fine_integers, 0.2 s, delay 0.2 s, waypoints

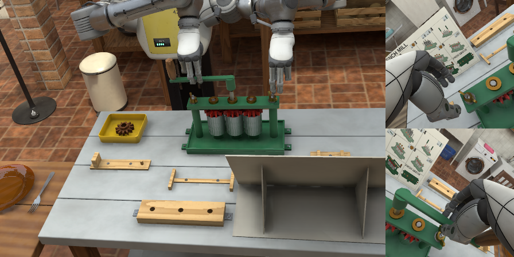R 576 161 258, 1 2 -100, 100 -7 1, 12, tips 16 36 133, 26 64 135, 6 64 135, -11 47 60. L 593 400 230, 0 0 -100, -100 6 0, 46, tips 14 -20 134, 26 -82 136, 7 -82 135, -11 -43 72. Camera 1725 368 1006, -76 -17 -63, -10 99 -14
57646,16066,25773,-22958,-21383,-339,1241,1621,3587,13335,2553,6447,13482,626,6449,13487,-1089,4655,6017,59297,39999,23029,21494,-22868,22,4571,1357,-1996,13385,2588,-8187,13552,652,-8188,13530,-1095,-4316,7152

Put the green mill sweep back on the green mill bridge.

57781,16034,25573,-22942,-21555,-58,0,1521,5989,12434,2318,5270,13029,577,5274,12945,-1086,4600,6040,59281,39976,23056,21493,-22873,28,4551,1349,-2044,13433,2585,-8228,13546,650,-8191,13527,-1094,-4316,7161
